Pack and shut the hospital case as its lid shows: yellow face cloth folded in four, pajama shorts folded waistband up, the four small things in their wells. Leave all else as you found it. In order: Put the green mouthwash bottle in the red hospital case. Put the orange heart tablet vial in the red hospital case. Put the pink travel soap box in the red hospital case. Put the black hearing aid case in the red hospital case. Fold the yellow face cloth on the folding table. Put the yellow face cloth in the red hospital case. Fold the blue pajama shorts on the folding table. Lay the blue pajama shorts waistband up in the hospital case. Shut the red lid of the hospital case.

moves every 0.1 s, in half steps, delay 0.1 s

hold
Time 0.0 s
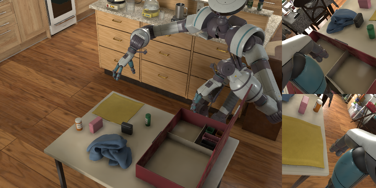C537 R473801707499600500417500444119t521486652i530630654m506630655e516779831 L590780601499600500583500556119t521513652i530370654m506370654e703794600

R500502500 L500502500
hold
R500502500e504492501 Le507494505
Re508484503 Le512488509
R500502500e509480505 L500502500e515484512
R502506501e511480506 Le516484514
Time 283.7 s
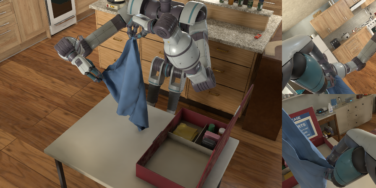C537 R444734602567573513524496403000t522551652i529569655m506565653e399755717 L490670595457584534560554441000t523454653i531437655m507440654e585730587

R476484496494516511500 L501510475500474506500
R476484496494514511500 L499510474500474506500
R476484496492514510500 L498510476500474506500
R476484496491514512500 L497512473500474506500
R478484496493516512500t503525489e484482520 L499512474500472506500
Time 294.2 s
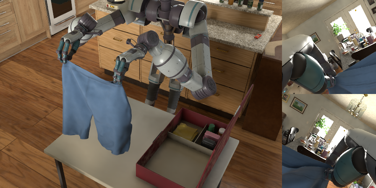C537 R405699594473581448456441432000t521551652i529569655m506565654e393738728 L474699552466581453539558571000t522453653i531437655m507439654e588749606

B456484500
B469489500
L498510482
hold
hold
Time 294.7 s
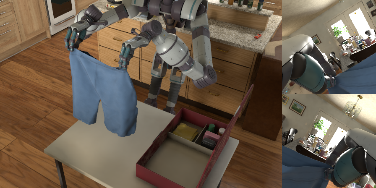C537 R409698611472580447456440433000t521551652i529569655m506565654e396738742 L478698569466580452539559570000t522453653i531437655m507439654e591749620

hold
hold
hold
hold
hold
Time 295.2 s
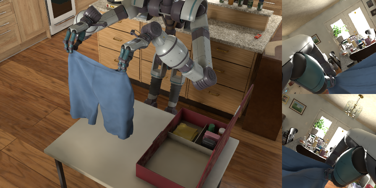C537 R409698610472580447456441433000t521551652i529569655m506565654e396737742 L478698568466581452539559571000t522453653i531437655m507439654e591749620

hold
hold
hold
R502498507 L502496507
hold
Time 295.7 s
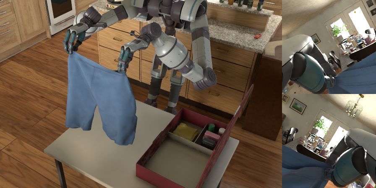C537 R408699609472580447456441433000t521551652i529569655m506565654e396738742 L477698567466581452539559571000t522453653i531437655m507439654e591749620

R500502500
hold
hold
hold
hold
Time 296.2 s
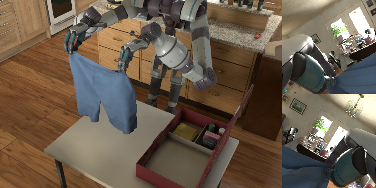C537 R408699609473581447456441433000t521551652i529569655m506565654e396738742 L477699567466581452539559571000t522453653i531437655m507439654e591749620

R507498509503500499500 L509498510503500499500
R517498519505500498500 L517498517505500498500
R528496529508500496500 L528498527506500496500
R536496536508500495500 L536496536508500495500
R540496542511500493500 L541496540511500493500
